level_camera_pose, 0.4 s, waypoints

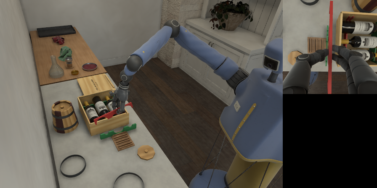R -113 883 1032, -21 98 -5, -44 -5 90, 3, tips 0 -13 176, 15 12 178, -15 12 177. Base. Camera 1101, 3 59 81, 100 -5 0
R472721508479598495456495590003t500500500i500500500m500500500 B500500500

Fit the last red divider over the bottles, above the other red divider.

R458729531466593489458495590000t500522489i500482492m500483492
